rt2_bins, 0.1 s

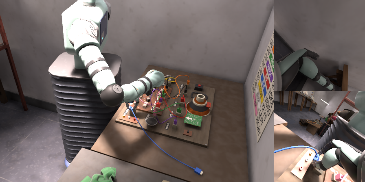R 259 -250 880, -6 -24 -97, -96 27 0, 9, tips 12 24 104, 13 54 105, 5 38 54. L 53 303 710, 94 1 34, -27 -61 74, 81, tips 13 10 103, 18 -89 104, 3 -90 105. Base. Camera 329 -1167 1613, -4 82 -56, 100 8 4

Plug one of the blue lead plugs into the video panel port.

0 128 129 124 127 126 128 254 128 128 128 128 128 128 128 128 128 128 128 128 128 128 128 0 128 128 128 128 128 128 128 128 128 128 128 128
